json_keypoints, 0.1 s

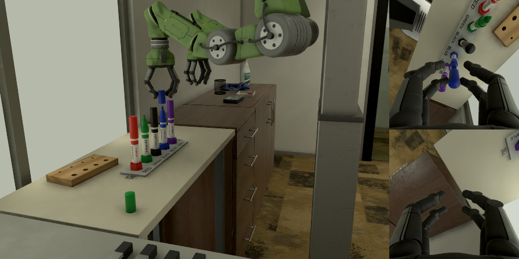R 442 -352 204, 0 0 -100, 50 87 0, 31, tips 19 -24 147, 18 24 146, -18 23 147, -18 -23 146. L 443 22 209, 0 0 -100, 86 50 0, 35, tips 19 26 147, 18 -25 147, -18 -18 144, -18 19 144. Base. Camera -64 1125 398, 33 -91 -25, -94 -33 -2
{"right": {"points": [442.0, -351.3, 324.2, 429.2, -374.1, 204.3, 454.7, -329.5, 204.1], "thumb": [18.6, -23.8, 146.8], "index": [18.4, 23.6, 146.5], "middle": [-18.4, 23.5, 146.5], "ring": [-18.4, -23.2, 146.5]}, "left": {"points": [443.4, 22.2, 328.9, 467.1, 35.9, 208.9, 419.7, 8.3, 208.9], "thumb": [18.7, 25.5, 146.7], "index": [18.4, -25.4, 146.7], "middle": [-18.4, -17.6, 144.3], "ring": [-18.4, 18.5, 144.4]}, "base": [0.0, 0.0, 0.000]}

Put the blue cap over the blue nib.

{"right": {"points": [441.9, -351.3, 324.3, 429.1, -374.2, 204.4, 454.7, -329.7, 204.1], "thumb": [18.6, -23.2, 146.1], "index": [18.4, 23.9, 146.5], "middle": [-18.4, 23.2, 146.6], "ring": [-18.4, -23.5, 146.5]}, "left": {"points": [443.1, 22.0, 327.1, 467.0, 35.7, 207.2, 419.8, 8.2, 207.1], "thumb": [18.7, 25.4, 146.0], "index": [18.4, -24.9, 146.6], "middle": [-18.4, -12.3, 142.6], "ring": [-18.4, 13.2, 142.7]}, "base": [-0.1, -0.1, 0.000]}
